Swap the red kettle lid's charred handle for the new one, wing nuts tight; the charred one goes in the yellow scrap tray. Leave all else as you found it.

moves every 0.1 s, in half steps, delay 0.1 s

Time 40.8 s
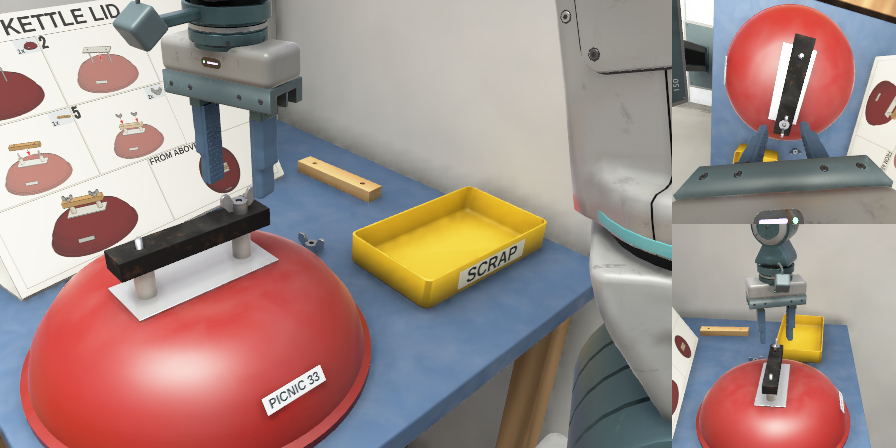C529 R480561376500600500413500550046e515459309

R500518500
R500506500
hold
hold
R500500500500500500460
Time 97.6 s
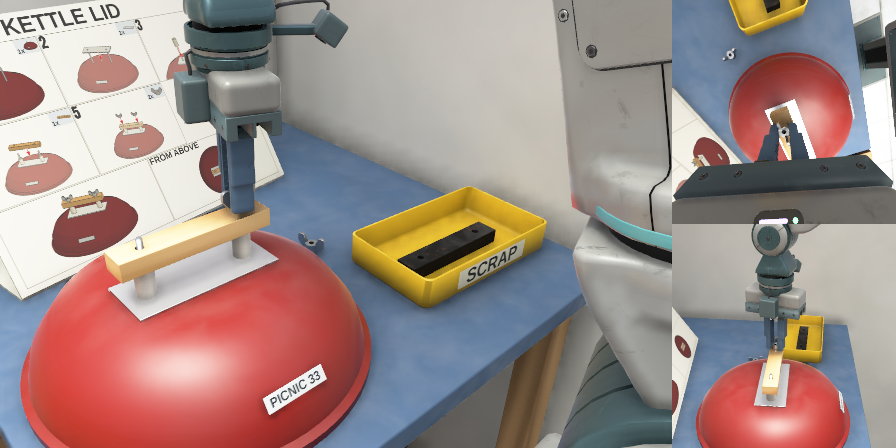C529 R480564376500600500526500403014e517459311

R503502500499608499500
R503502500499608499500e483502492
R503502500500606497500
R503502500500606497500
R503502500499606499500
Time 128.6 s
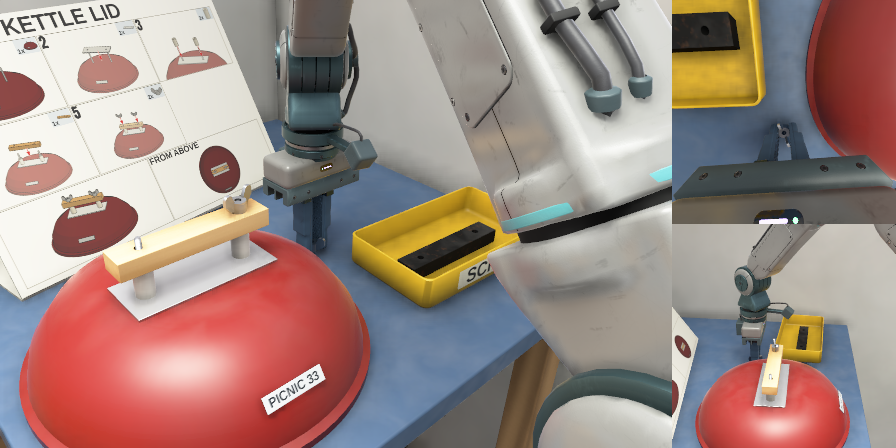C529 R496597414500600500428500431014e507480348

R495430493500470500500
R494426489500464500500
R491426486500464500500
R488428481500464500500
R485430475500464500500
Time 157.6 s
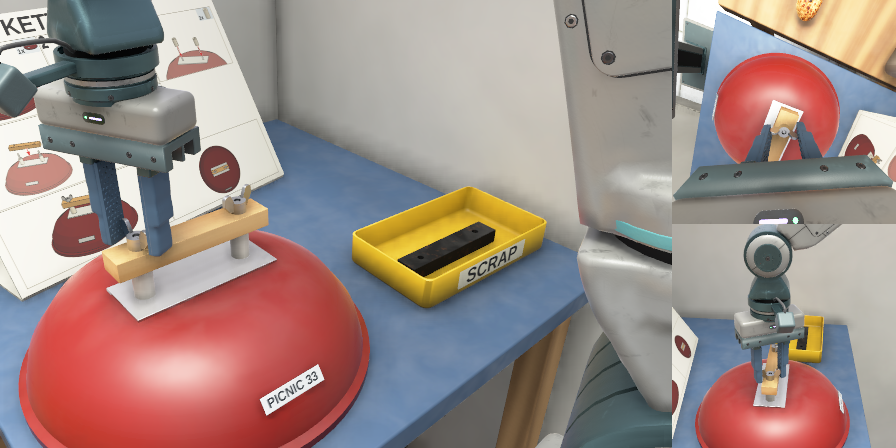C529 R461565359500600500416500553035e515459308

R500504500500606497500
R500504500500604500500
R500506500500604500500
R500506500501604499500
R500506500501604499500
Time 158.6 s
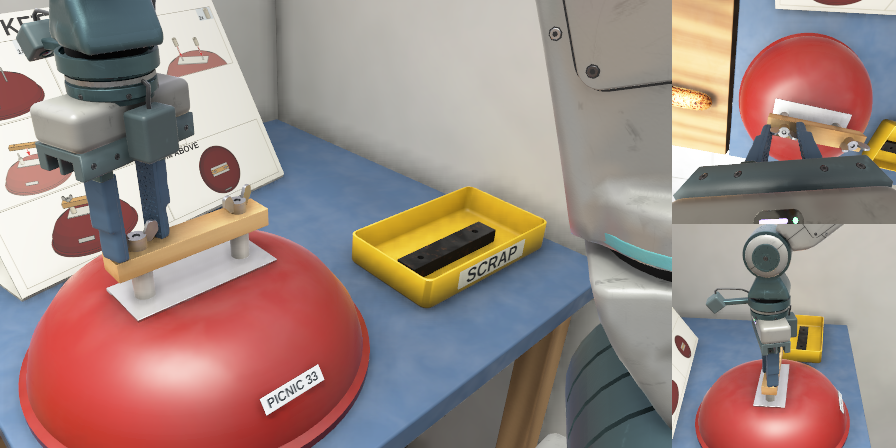C529 R461565359499600500551500586035e512460305

R500506500499500499511
hold
hold
hold
R501504501500494500500
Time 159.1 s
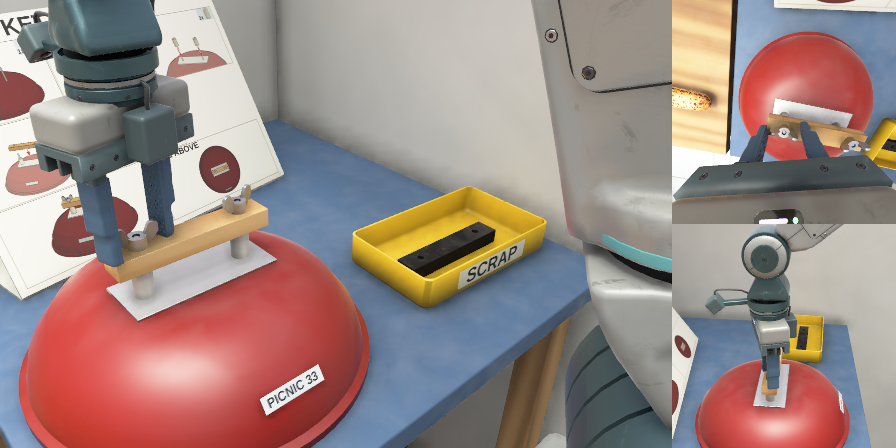C529 R461565359500600500552500586046e512460305

R500504500500464500500
R499504501499430501500
R499504501499414501500
R497504500499418501500
R496502499499448501500
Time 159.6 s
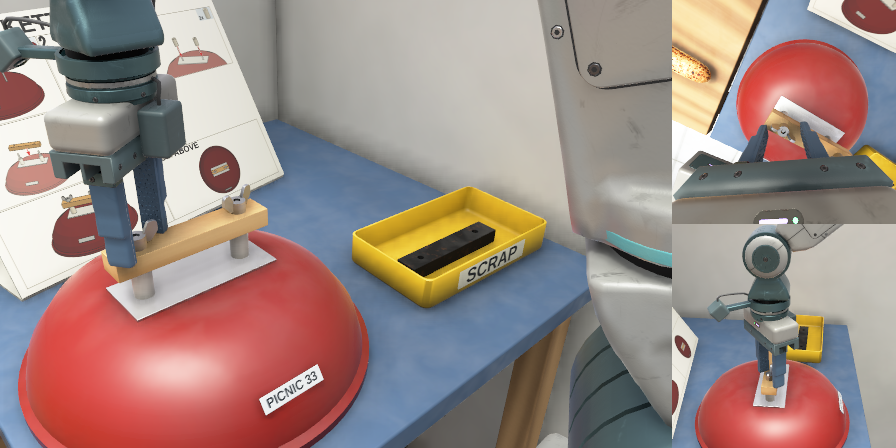C529 R461565359500600500505500600046e513460306

R494502500499484501460
R499502501500526500460
R500504500500558500460
R500506500500582500484
R500506500500590500500
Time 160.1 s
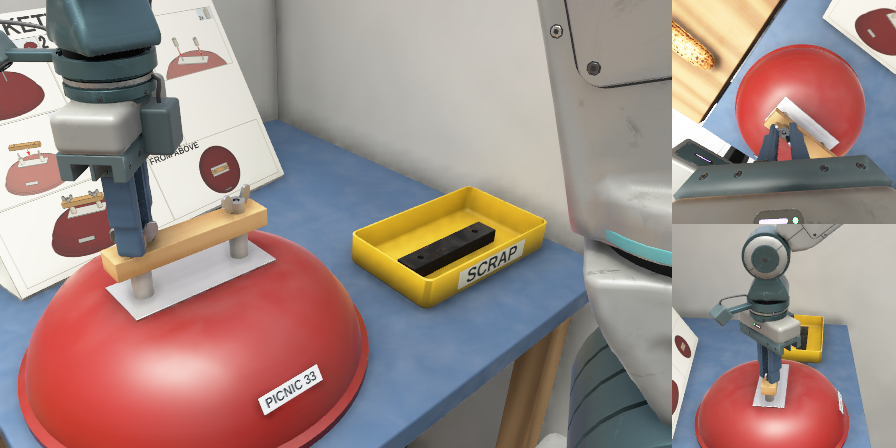C529 R461565359500600500518500598014e513460306

R500508500500562500500
R501508501500526500500
hold
hold
R501504501500506500531
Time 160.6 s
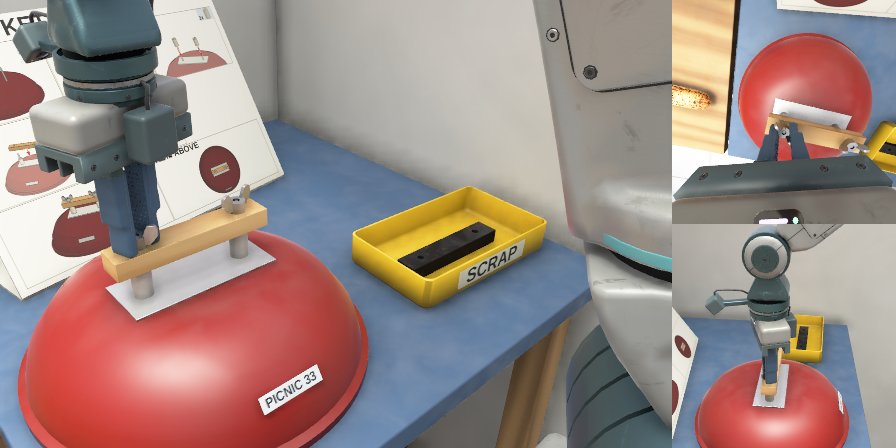C529 R461565359500600500549500587014e512460305

hold
R501502501
hold
hold
hold
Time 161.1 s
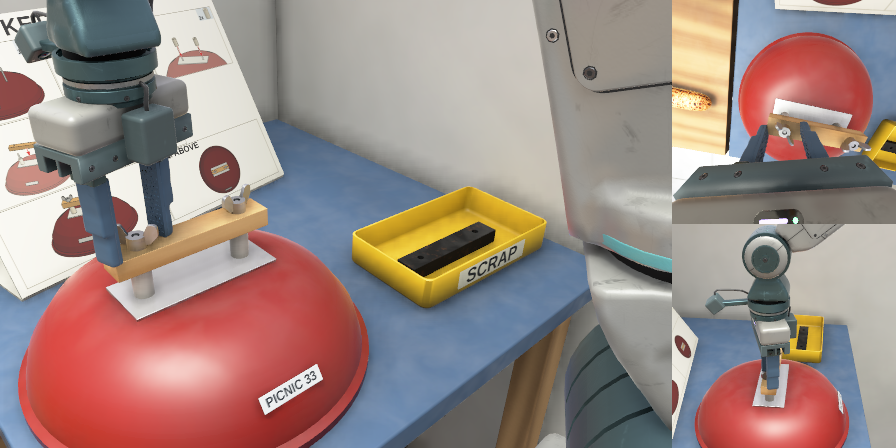C529 R461565359500600500551500586045e512460305

hold
R501486501
R501470501499496499540
R500458500500488500540
R500454500500480500540
R500442500500472500528
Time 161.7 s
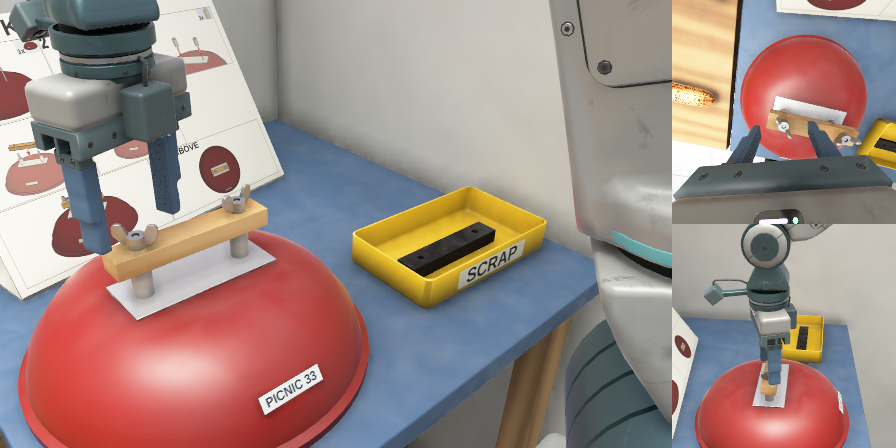C529 R461559359500600500546500589091e516458304

R500434500500468500500
R499428501499468501500
R500430500500468500500
R500438500500470500500
R499452499499476499500
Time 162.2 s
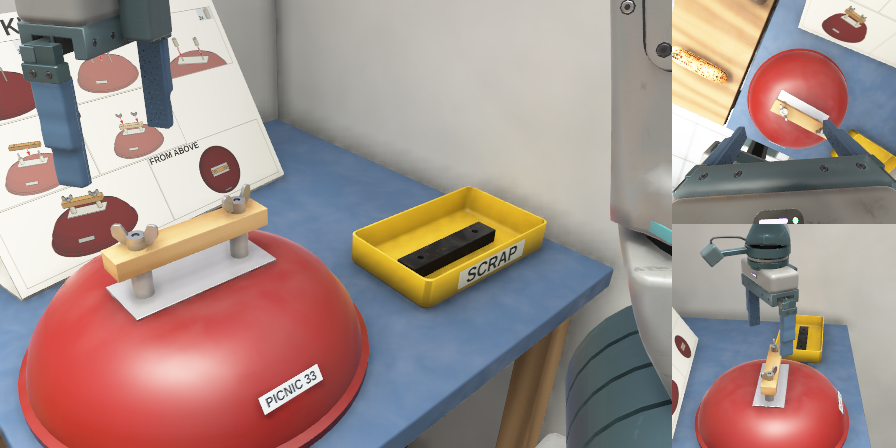C529 R461540359500600500519500598110e523456302

R499472501499488499500
R499492501500496500500
R501500501
hold
hold
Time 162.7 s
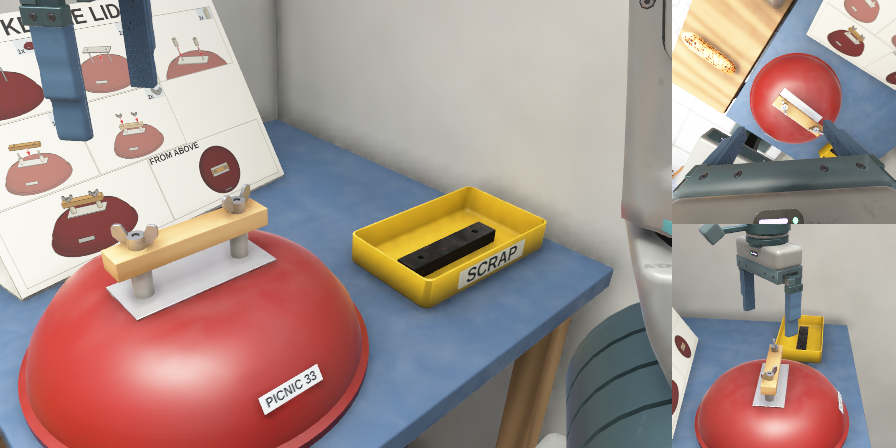C529 R461535359500600500510500599110e524456302

hold
hold
hold
hold
hold
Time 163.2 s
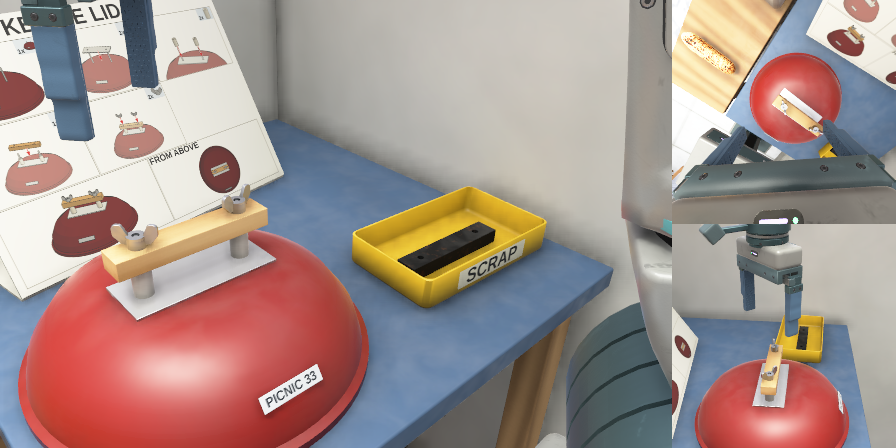C529 R461535359500600500510500599110e524456302

hold
hold
hold
hold
hold
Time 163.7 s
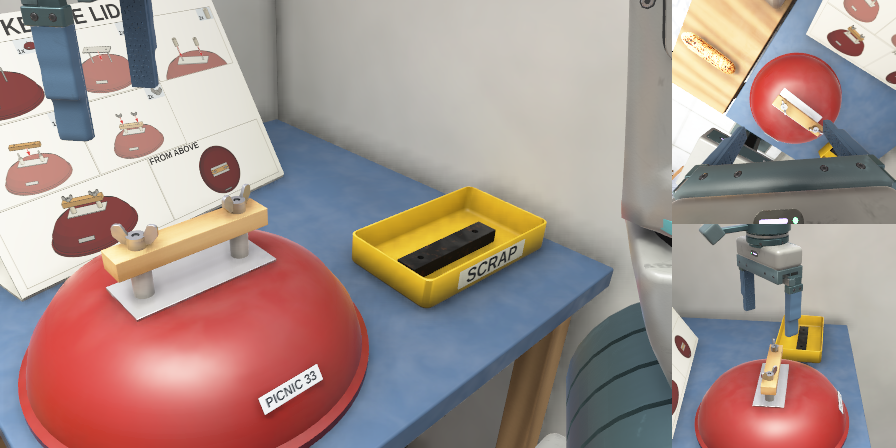C529 R461535359500600500510500599110e524456302

done
